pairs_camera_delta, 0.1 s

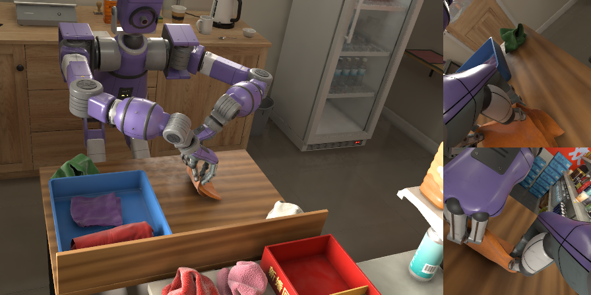R -67 94 1454, -16 84 52, 91 -8 40, 0, tips 14 35 125, 19 50 125, 5 49 125, -13 47 121. L -105 46 1533, -12 89 44, 91 -8 40, 0, tips 15 -38 126, 22 -52 126, 4 -51 126, -13 -47 122. Base. Camera 927, 16 -84 -52

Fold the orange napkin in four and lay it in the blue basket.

R: position x=-12 y=+11 z=+1 rotation rx=+0.0 ry=+0.2 rz=-0.3 thumb thumb_x=+3 thumb_y=+20 thumb_z=-7 index index_x=+1 index_y=-12 index_z=-4 middle middle_x=+0 middle_y=-4 middle_z=-2 ring ring_x=+0 ring_y=+0 ring_z=+0 | L: position x=-12 y=+10 z=+1 rotation rx=-0.1 ry=+0.2 rz=-0.3 grip=+1 thumb thumb_x=+2 thumb_y=-23 thumb_z=-9 index index_x=-2 index_y=+14 index_z=-6 middle middle_x=+1 middle_y=+7 middle_z=-3 ring ring_x=+0 ring_y=+0 ring_z=+0 | base forward=+0 left=+0 turn_left=+0.0
